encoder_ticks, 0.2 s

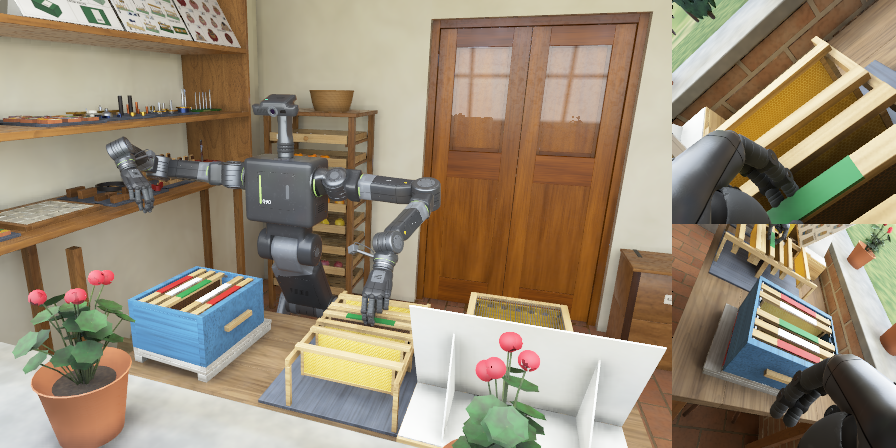R joints 96 83 -74 103 123 -86 -45, 358 -362 372, 0 0 -100, 34 94 0, 28, tips 15 25 124, 23 67 126, 7 68 125, -10 40 66, -21 39 59. L joints 48 90 -65 102 69 -35 26, 429 499 159, 6 1 -100, -100 -4 -6, 16, tips 15 -31 124, 23 -63 125, 5 -63 125, -10 -41 58, -22 -41 53. Torso joints 383. Base. Camera 1606 874 785, -89 -37 -27, -38 92 1
3145,2997,1203,3219,3450,1074,1533,28,15,25,124,23,67,126,7,68,125,-10,40,66,-21,39,59,2594,3076,1303,3214,2828,1651,2347,16,15,-31,124,23,-63,125,5,-63,125,-10,-41,58,-22,-41,53,383,0,0,2048

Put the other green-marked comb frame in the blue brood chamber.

3145,2998,1203,3219,3450,1074,1533,27,15,25,124,23,67,126,7,68,125,-10,40,66,-22,40,59,2619,3095,1336,3232,2871,1598,2319,1,18,-57,114,22,-50,121,5,-50,120,-10,-42,57,-22,-42,51,383,0,0,2048
